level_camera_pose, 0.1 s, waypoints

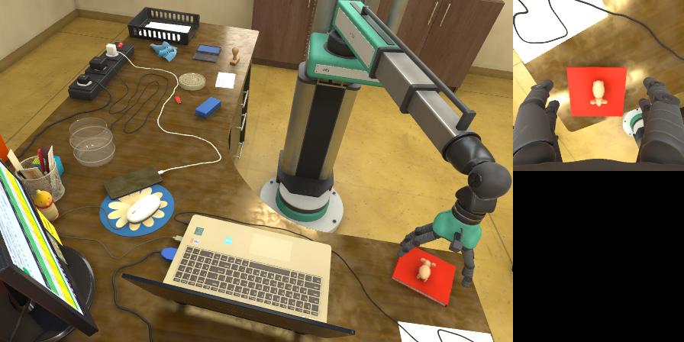R 490 698 475, -7 99 -13, -87 0 50, 126, tips 18 -74 146, 18 74 147, -18 74 147, -18 -73 147. Camera 1536, 6 68 73, 100 -9 0
R622674369493599487413500550126t500500500i500500500m500500500r500500500

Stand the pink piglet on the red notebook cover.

R623663369494599488413500550126t500499500m500501500
